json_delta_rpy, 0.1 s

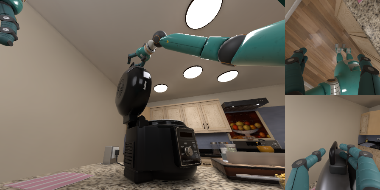R 602 -170 1533, 97 24 8, 24 -97 0, 36, tips 0 -27 146, 12 26 146, -12 26 147. L 382 242 1243, 0 0 -100, 0 -100 0, 126, tips 0 75 145, 12 -74 147, -12 -74 147. Camera 160 -29 1053, 79 -38 48, -43 -90 0

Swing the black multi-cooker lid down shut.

{"right": {"grip": 0.29, "middle": {"middle_x": 0.0, "middle_y": 1.1, "middle_z": 0.1}}}
